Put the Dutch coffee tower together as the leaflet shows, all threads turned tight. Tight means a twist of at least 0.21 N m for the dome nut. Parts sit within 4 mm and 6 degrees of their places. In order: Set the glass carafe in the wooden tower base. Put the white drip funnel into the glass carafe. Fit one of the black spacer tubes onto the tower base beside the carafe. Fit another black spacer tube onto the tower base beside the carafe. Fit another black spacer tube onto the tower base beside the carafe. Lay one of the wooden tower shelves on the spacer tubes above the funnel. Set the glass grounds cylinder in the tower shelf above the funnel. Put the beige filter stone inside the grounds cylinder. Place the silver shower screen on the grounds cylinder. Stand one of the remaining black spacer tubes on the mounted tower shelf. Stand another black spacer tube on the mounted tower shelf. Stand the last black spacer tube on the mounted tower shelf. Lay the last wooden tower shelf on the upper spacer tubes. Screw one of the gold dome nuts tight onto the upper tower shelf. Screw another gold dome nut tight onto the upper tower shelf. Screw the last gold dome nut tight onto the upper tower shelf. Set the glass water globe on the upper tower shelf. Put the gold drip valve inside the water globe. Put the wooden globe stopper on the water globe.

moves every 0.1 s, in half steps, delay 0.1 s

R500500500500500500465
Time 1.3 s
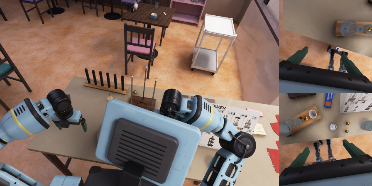C547 R536669343499600501600501493110e603644317 L429680347500600499600500494110e376636291

R508508500502502500500 L494508500
R520522498504504500500 L484520498
R540542496506508500500 L468540496
R558560494510512498500 L452562494
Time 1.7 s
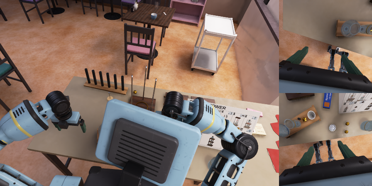C547 R539672343500600503600501491075e606645316 L426683347500600499600500494110e375638291

R570572494512516498500e570540462 L440578492
R572574494512516498500e570546458 L436584492
R572574494512516498500e566548454 L434584492
R572574494512516498500e562550450 L432586490
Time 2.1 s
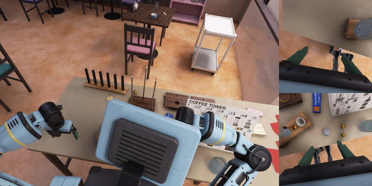C547 R555688342502599512598501479075e620654309 L413701345500600499600500494110e364653287

R560560494510512496500e548542458 L434584490
R542542494506508498500e530528468 L438580492
R524524498502506498500 L448566494
L464544496
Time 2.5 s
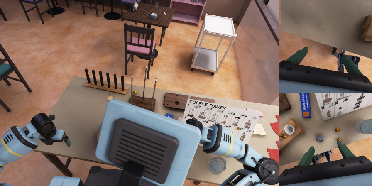C547 R567700341505598518596501471075e631664299 L399719343500600499600499494110e355677282

L480522498
R500500500 L494508498
hold
L500500500
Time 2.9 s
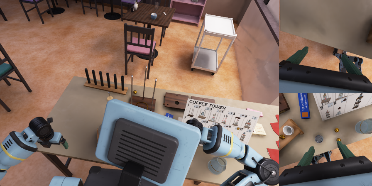C547 R567700341505598518595500470075e632664299 L395723342500600499600500494110e354688280

hold
R500498500 L500496500
R500490500e500508508 L500488500e500490498
R500478498502500500500e500508512 L500480500e500478496
R500470500e498500512 L500472500e500464496
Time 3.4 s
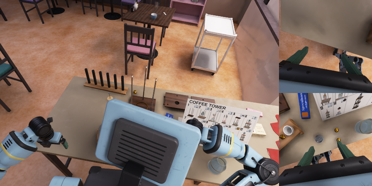C547 R567699341505598518596500470075e632665300 L395722342500600499600500494110e354687280

R500464500e496492512 L500464500502500500500e500454496
R500456500e496482510 L500454500e500444494
R500450500e494476508 L500450500e500434494
R500454500e494474506 L500454500e502436496
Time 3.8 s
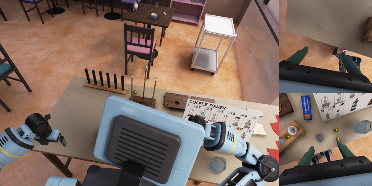C547 R567691340505598518596501470075e631663302 L395714342500600500600500494110e354676279

R500462500e496476504 L500460500e502448496
R500466500e498478502 L500468500e502454496
R500470500e498478502 L500470502e502458496
R500472500502500500500e498480502 L500470500e500460498
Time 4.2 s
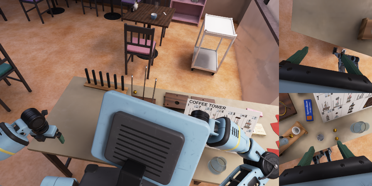C547 R567682340505598518596501470075e630657303 L395705342500600500600500494110e355664278

R500462500e496474502 L500462500e502448496
R500458500e496468502 L500458500e502442494
R500458500e496468502 L500458500e502442494
R500456500e496466500 L500456500e504438494
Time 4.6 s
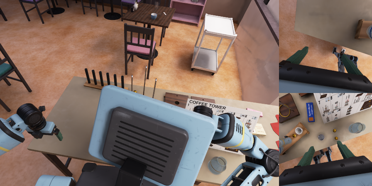C547 R567674340505598519596501470075e629652303 L395697342500600500600500494110e355653277

R500462500e496468500 L500462500e504444494
R500468500e496472500 L502468500e502452494
R500466500e496472498 L500466500e502450494
R500462500e496468498 L500462500502500500500e502446494
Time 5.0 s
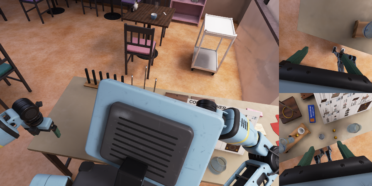C547 R567665340505598519596501470075e629645303 L395688342500600500600500494110e356640276

R500456498e496464496 L500456500e504436492
R500454498502500500500e496460494 L500454500e506428494
R500456500e496460492 L500454500e508428494
R500462500e496462492 L500460500e508434494
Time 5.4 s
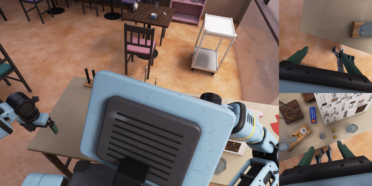C547 R567655340505598520596501470075e628637302 L395679342500600501600501494110e357626275

R500464500e496466492 L500464500e506440494
R500462500e494464490 L500464500e508438494
R498464500e494464490 L500464500e508436494
R500466500e492468488 L502464498e510436494
